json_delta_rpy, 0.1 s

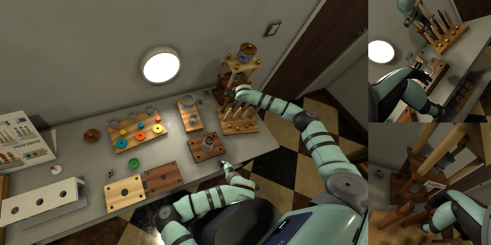R 600 -450 142, -1 0 -100, 43 -90 0, 28, tips 13 19 104, 20 59 105, 5 60 105. L 316 -94 143, 0 0 -100, -91 42 0, 60, tips 12 -3 105, 20 -75 105, 6 -76 106. Base. Camera 306 228 965, 36 -34 -87, -58 -81 7

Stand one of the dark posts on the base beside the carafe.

{"right": {"grip": 0.26, "thumb": {"thumb_x": 0.0, "thumb_y": 1.0, "thumb_z": 0.0}, "index": {"index_x": 0.0, "index_y": -1.4, "index_z": 0.0}, "middle": {"middle_x": 0.0, "middle_y": -1.1, "middle_z": 0.0}}}
